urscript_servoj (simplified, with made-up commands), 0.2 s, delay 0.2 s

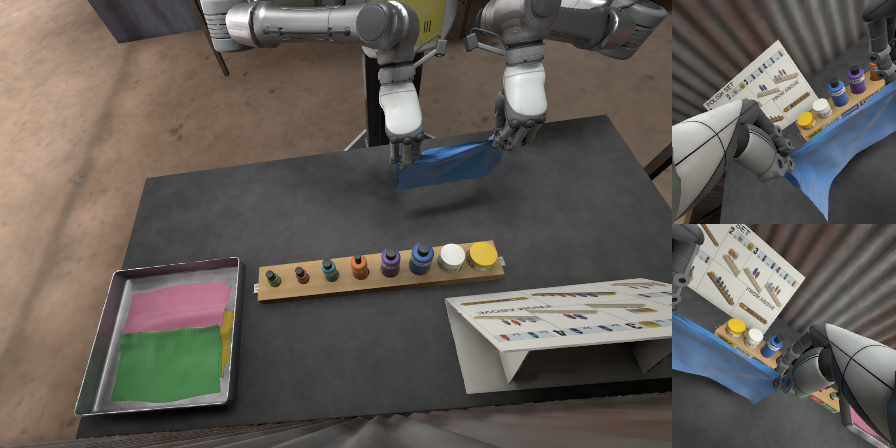R joints 99 55 -73 95 -106 79 -117, 661 -102 220, 2 -1 -100, 100 -1 2, 0, tips 17 42 134, 25 57 135, 6 59 136, -11 51 132. L joints 78 45 -51 115 57 -101 75, 661 90 220, 2 0 -100, -100 0 -2, 0, tips 16 -34 134, 24 -49 134, 8 -52 136, -11 -51 132. Torso joints 631. Base. Camera 1110 -218 759, -50 -7 -86, 8 99 -12
right: servoj([1.7283, 0.9676, -1.2756, 1.6496, -1.8475, 1.3749, -2.0381])
right: rq_move(255)
right: set_thumb([0.017, 0.042, 0.134])
right: set_index([0.025, 0.057, 0.135])
right: set_middle([0.006, 0.059, 0.136])
right: set_ring([-0.011, 0.051, 0.132])
left: servoj([1.3637, 0.7829, -0.8817, 2.0001, 0.9993, -1.7640, 1.3093])
left: rq_move(255)
left: set_thumb([0.016, -0.034, 0.134])
left: set_index([0.024, -0.049, 0.134])
left: set_middle([0.008, -0.052, 0.136])
left: set_ring([-0.011, -0.051, 0.132])
set_torso([0.631])
set_base([0.000, 0.000, 0.0000])

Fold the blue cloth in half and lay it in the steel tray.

right: servoj([1.7275, 0.9700, -1.2761, 1.6503, -1.8477, 1.3755, -2.0403])
right: set_thumb([0.019, 0.058, 0.128])
right: set_index([0.023, 0.048, 0.132])
right: set_middle([0.006, 0.053, 0.133])
left: servoj([1.3626, 0.7839, -0.8816, 2.0000, 0.9989, -1.7636, 1.3078])
left: set_thumb([0.018, -0.053, 0.128])
left: set_index([0.022, -0.042, 0.131])
left: set_middle([0.006, -0.046, 0.133])
set_base([0.023, -0.122, 0.0002])
